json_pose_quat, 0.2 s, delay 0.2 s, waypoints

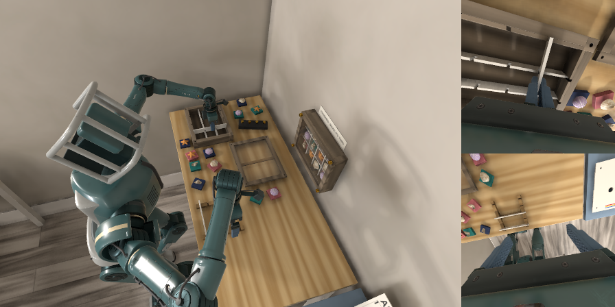R 357 -214 321, 0 0 -100, 0 -100 0, 110. L 449 436 49, 1 -8 -100, 0 -100 8, 4. Base. Camera 242 -619 1180, 17 60 -78, 96 -28 0
{"right": {"position": [0.357, -0.214, 0.321], "rotation": [0.000, -1.000, 0.000, 0.000], "gripper": 0.110}, "left": {"position": [0.449, 0.436, 0.049], "rotation": [0.042, 0.999, -0.002, 0.003], "gripper": 0.004}, "base": [0.000, 0.000, 0.000]}

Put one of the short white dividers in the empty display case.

{"right": {"position": [0.358, -0.213, 0.321]}, "left": {"position": [0.449, 0.436, 0.041], "rotation": [0.010, 1.000, -0.002, 0.003], "gripper": 0.000}, "base": [0.000, 0.000, -0.001]}
